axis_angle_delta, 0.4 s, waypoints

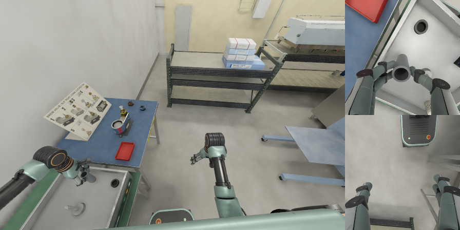R 395 -214 955, 0 0 -100, 0 100 0, 126, tips 0 -75 146, 12 74 147, -12 74 147. L 345 439 994, 0 0 -100, -94 -34 0, 24, tips 0 21 144, 12 -21 146, -12 -21 146. Base. Camera 131 -3 1661, 67 -5 -74, -7 -100 0

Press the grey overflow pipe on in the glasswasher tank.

right position: 0.0 0.0 0.0
left position: -0.9 -6.9 0.6; rotation: 0.06 0.01 1.00 5.1; gripper: 0.9; thumb: 0.0 -2.5 -1.2; index: 0.0 2.1 -0.8; middle: 0.0 2.1 -0.8
base: 0.0 0.0 0.0
